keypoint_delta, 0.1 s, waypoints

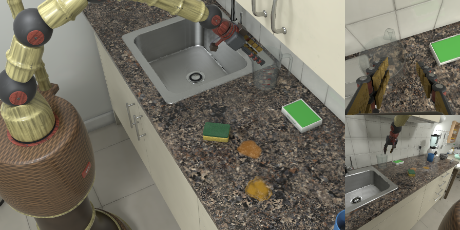R 222 1145 1403, 62 77 15, 17 5 -98, 52. Camera 2252, -6 71 70, 100 8 0

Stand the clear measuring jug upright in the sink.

R502502501
